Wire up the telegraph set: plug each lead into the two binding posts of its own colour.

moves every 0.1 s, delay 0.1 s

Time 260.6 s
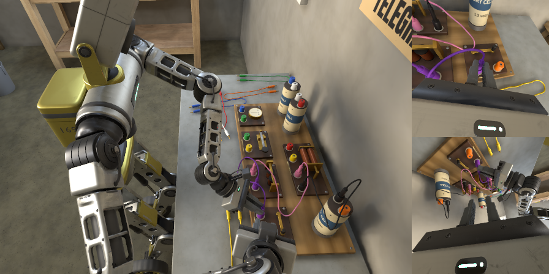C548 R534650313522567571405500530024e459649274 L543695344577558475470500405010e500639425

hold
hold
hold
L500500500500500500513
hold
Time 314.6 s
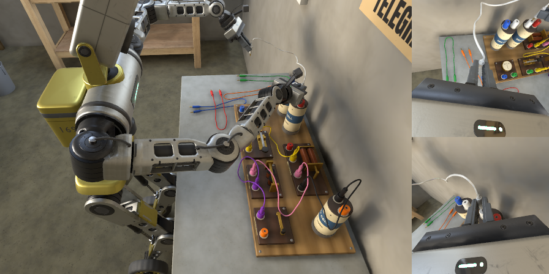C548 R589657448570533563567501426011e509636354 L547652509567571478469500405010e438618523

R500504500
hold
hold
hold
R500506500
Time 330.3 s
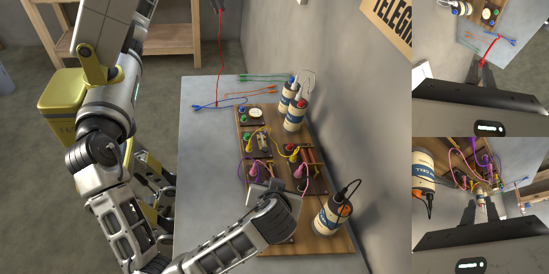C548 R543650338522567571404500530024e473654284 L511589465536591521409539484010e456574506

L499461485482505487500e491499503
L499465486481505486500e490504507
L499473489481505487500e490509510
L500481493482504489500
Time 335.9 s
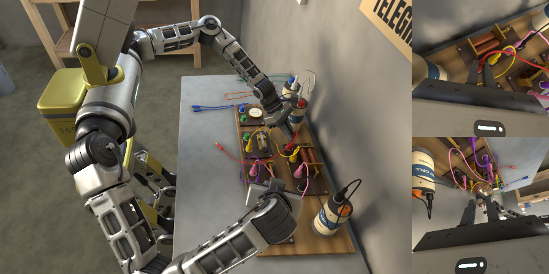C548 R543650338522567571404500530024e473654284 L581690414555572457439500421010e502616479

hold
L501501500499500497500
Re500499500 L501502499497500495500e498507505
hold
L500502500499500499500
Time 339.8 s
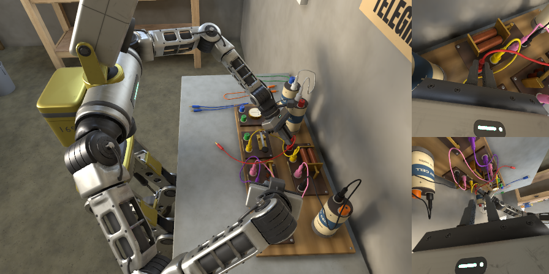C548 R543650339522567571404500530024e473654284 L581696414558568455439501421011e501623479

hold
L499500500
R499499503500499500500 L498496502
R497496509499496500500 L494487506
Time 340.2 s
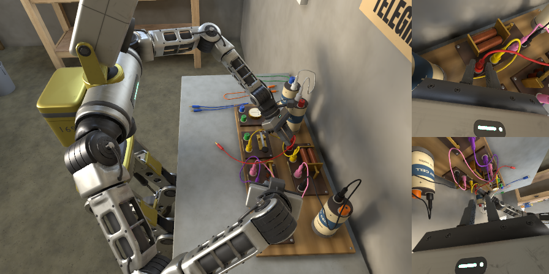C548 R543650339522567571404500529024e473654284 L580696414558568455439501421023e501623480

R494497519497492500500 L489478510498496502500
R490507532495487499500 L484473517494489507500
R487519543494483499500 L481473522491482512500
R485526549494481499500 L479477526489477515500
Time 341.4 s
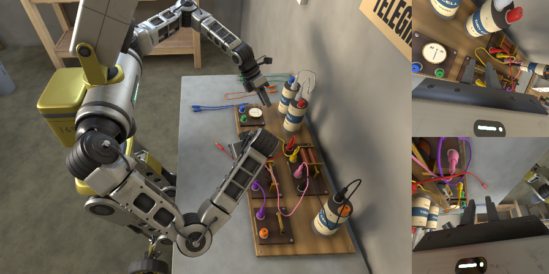C548 R525678395479582552409503459024e494663319 L556671445547583470535451420023e476611510

R486530542494484499500 L477486530487474518500
R488530532496488499500 L477485531487474518500
R492528523498493499500 L478485531487474517500
R494525514499497499500 L477485530487474517500
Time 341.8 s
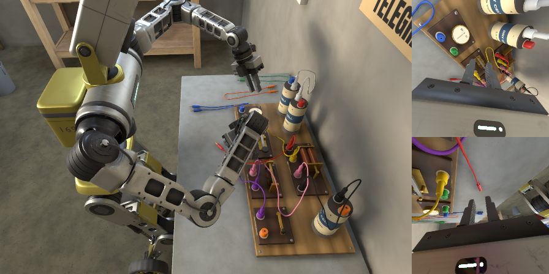C548 R519691411470586540420500440024e496663333 L546665458536588469574453453023e465611516

R496518507 L478485530487474517500
R498508503 L478486530487474517500
L479487528487475517500
L480487526487475517500
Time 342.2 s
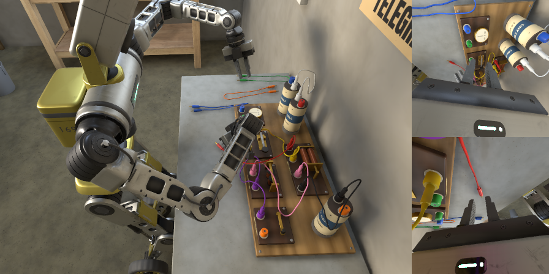C548 R518697414470587539421500439024e495665334 L536658471527589463595469495023e454611520

L482488524488477516500
L485490520490480514500
L489493516493484511500
L491494512495489507500
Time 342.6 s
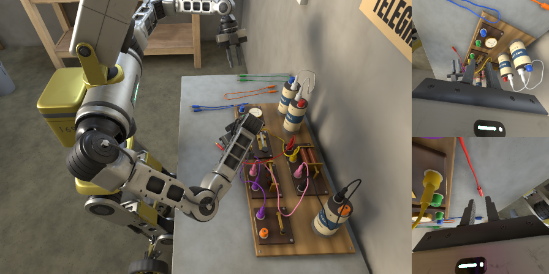C548 R518697414470587540421500439024e495665334 L528653481520587456595493531023e447613522

L493495509497494504500
L497498505499498502500
hold
hold
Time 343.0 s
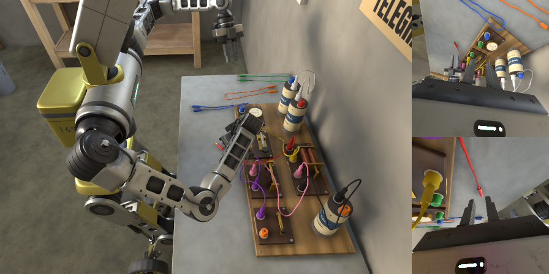C548 R518697414470587540421500439024e495665334 L526652484519587454592500539023e445613522

hold
R496509505500499500500
R493518510
R491521512
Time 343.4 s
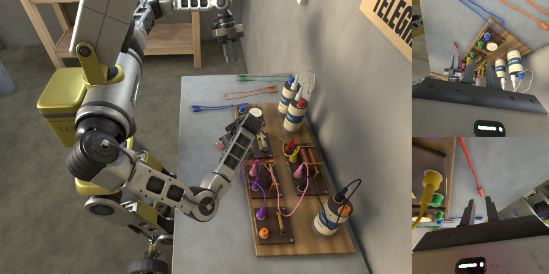C548 R517700416470587539421500438024e494666335 L526652484519587454592500538023e445613522

R492519512500499500500
R493518509e493507509
R495516507
R497513504
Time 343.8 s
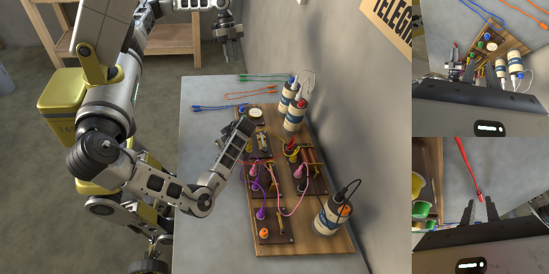C548 R513708420469587539422500438024e491669339 L526652484519587454592500538023e445613522

R499509501
R500504500
R500501500
R500501500500500500476
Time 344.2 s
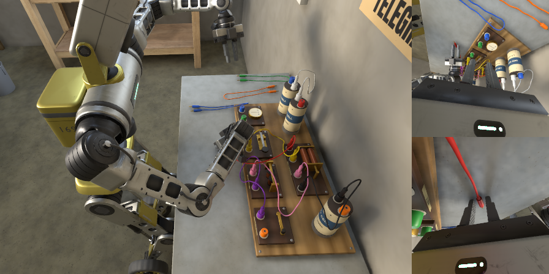C548 R513711421469587539422500438024e491669339 L526652484519587454592500538023e445613522

hold
L500500500
hold
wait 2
R501490500
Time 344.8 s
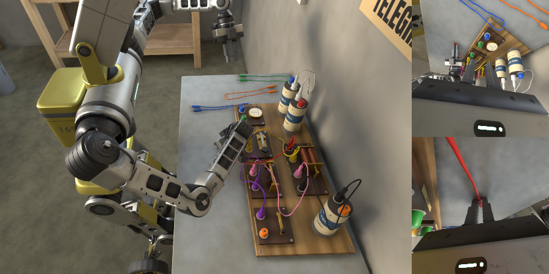C548 R513711421469587539422500438010e491669339 L526652484519587454592500538023e445613522

R503477501500499499500
R510463502500495493500
R516454503499490487500
R525449505498485480500e523470511
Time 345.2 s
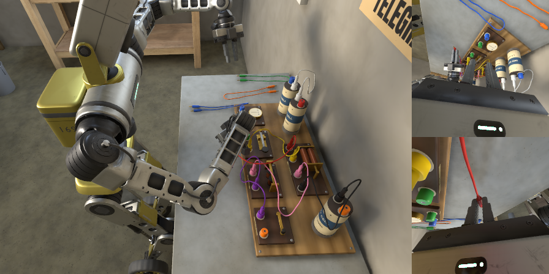C548 R517697422475590536427508432010e497663340 L526652484519587454592500538023e445613522

R533448508498482476500e523465514
R538452509498481474500e522462514
R541459509497480473500e519462512
R543465510498480472500e514467509
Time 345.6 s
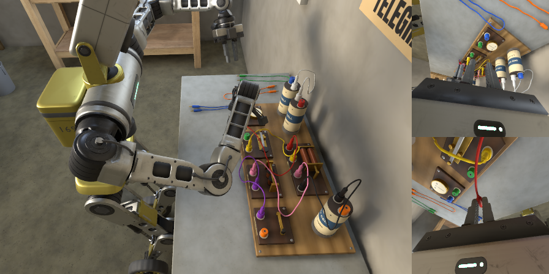C548 R533676425502595530457528414010e506647346 L526652484519587454592500538023e445613522

R544469510498480472500e510472506
R545473510498480472500
R546477510498480472500
R546479511498480472500
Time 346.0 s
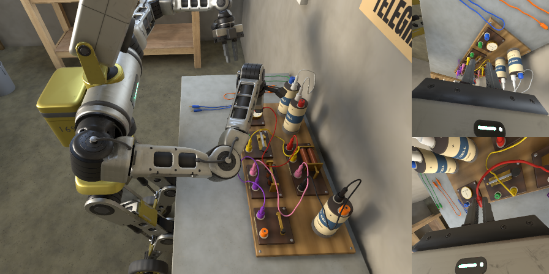C548 R553664430532589532498534406010e510636348 L526652484519587454592500538023e445613522

R545479510498480472500
R545479510498480472500
R544480510498480473500
R542481510498480473500e500499499
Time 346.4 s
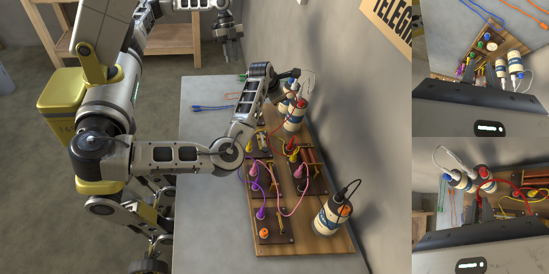C548 R572655434555572543539523411010e511630348 L526652484519587454592500538023e445613522

R538483509499481474500
R531489507499483477500
R525497505499487482500
R517508503500492489500
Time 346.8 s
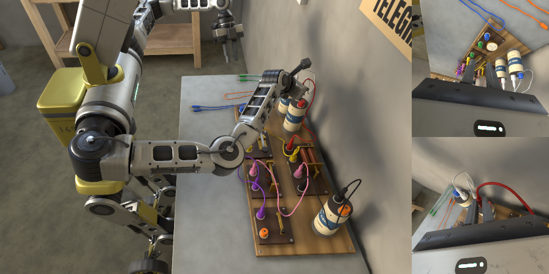C548 R586650438564553556565503424010e511630348 L526652484519587454592500538023e445613522

R509515502500497495500
R503511501
R501504501
hold
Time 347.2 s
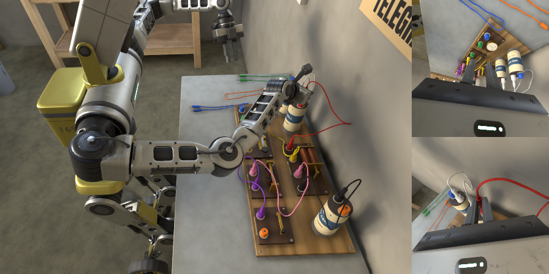C548 R589654438564550558567500426010e510632349 L526652484519587454592500538023e445613522

hold
R500502499
R500505499
R500506499
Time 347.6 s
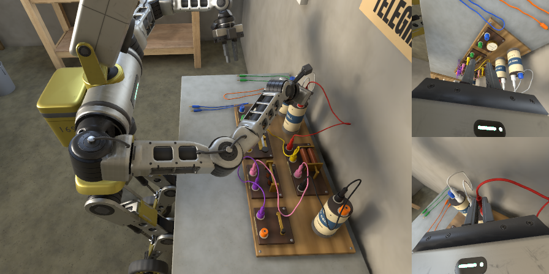C548 R589655438564550558567500426010e510633349 L526652484519587454592500538023e445613522

R500506499
R500505500
R500504500
R500504500
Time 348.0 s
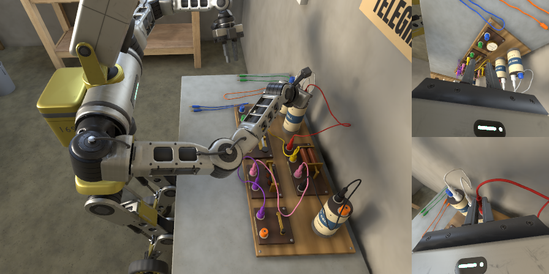C548 R589657438564550558567500426010e510634349 L526652484519587454592500538023e445613522

R500504500
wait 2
L500500500
hold
R500502500
R500506500
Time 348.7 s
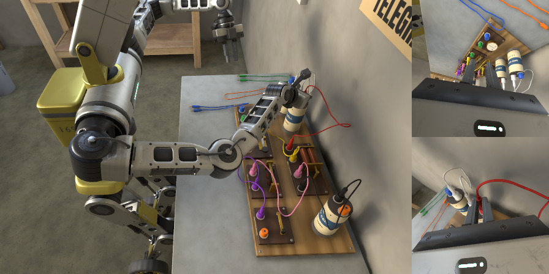C548 R589658438564550558567500426010e510634349 L526652484519587454592500538023e445613522

R500510500
R500513499499500502500
R500515499
R500518499498500503500
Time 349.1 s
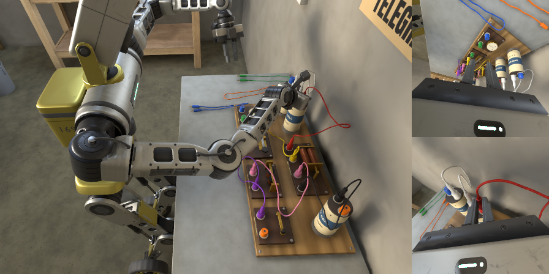C548 R589660438564549558567500426010e510635349 L526652484519587454592500538023e445613522

R500520498497500503500
R500519498
hold
hold
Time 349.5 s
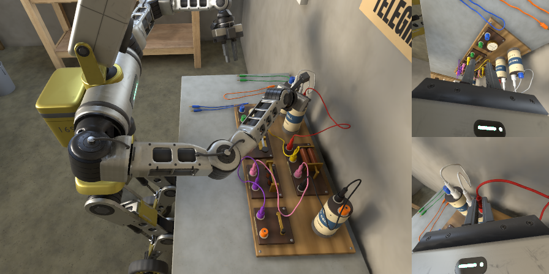C548 R589661438565549559567500426010e510636349 L525651484519587454592500538023e445613522

R500512499497500503500
R500505499498500502500
R500501500
R500498500499500501500
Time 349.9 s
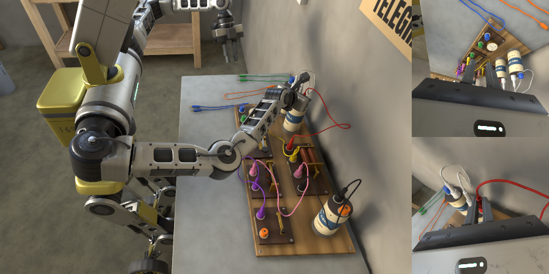C548 R589661438564550558568500426010e510635349 L526652484519587454592500538023e445613522

R500497500
hold
hold
R500497500501500499514
hold
